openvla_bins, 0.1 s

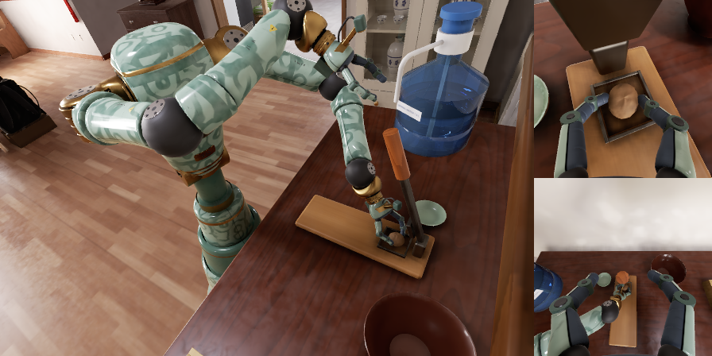R 173 -145 465, 78 62 5, -48 66 -58, 49, tips 0 -30 97, 0 30 97. L 303 137 687, 50 87 2, -82 49 -29, 26, tips 0 19 96, 0 -18 96. Camera 659, -17 -71 -68

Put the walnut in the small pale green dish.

128 128 128 128 128 128 151 128 128 128 128 128 128 128 128 128 128 128 128 26 128 124 126 128 134 125
